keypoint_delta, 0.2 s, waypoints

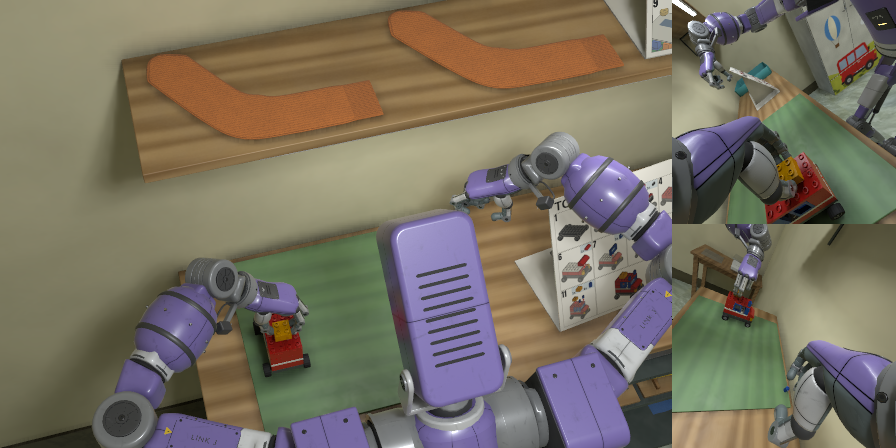R 282 1350 1008, 0 100 0, -97 0 24, 25, tips 16 19 106, 16 74 108, 6 43 74, -10 40 66. L -102 1436 810, 2 100 1, -97 2 -23, 27, tips 14 -26 124, 24 -68 125, 6 -68 125, -10 -42 56. Base. Camera 2361, 0 81 59, 100 0 0

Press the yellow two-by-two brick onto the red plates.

R500500500504500499496500501t501500500i500500500m500501499r500500500 L500500500514499502486500495t501487496i499506499m500506498r500500501 B500500500
